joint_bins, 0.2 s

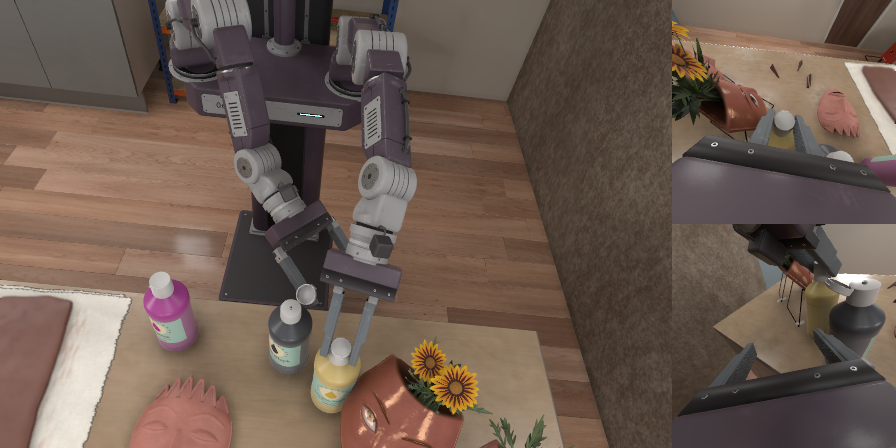R joints -28 55 90 153 32 16, 606 178 117, 65 62 -44, 70 -72 1, 98. L joints 5 59 50 30 27 141, 763 189 176, 73 -16 -67, -22 -97 0, 33. Torso joints 718. Camera 1074 141 836, -65 3 -76, -6 99 9

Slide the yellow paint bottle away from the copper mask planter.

128 128 128 128 128 128 228 129 124 132 132 128 122 53 128
